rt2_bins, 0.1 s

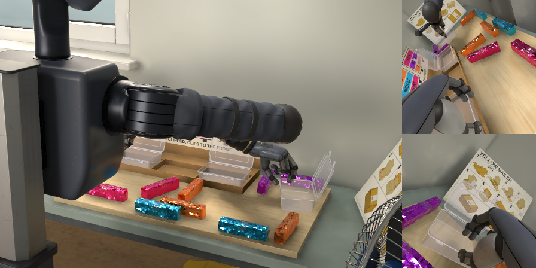R 585 -382 85, 9 -35 -93, 23 -90 36, 24, tips 15 27 124, 24 66 125, 6 66 125, -10 40 66, -22 39 60. L 551 152 116, 0 0 -100, 0 100 0, 45, tips 15 -17 125, 24 -77 126, 7 -76 126, -10 -40 66, -21 -39 60. Base. Camera -897 -731 701, 88 36 -31, 39 -92 4

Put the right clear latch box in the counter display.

0 128 128 124 128 128 128 196 128 130 128 128 126 128 128 126 128 128 128 128 128 128 128 128 128 128 128 128 128 137 128 128 128 128 128 128 128 128 128 128 128 128 128 128 128 128 128 128
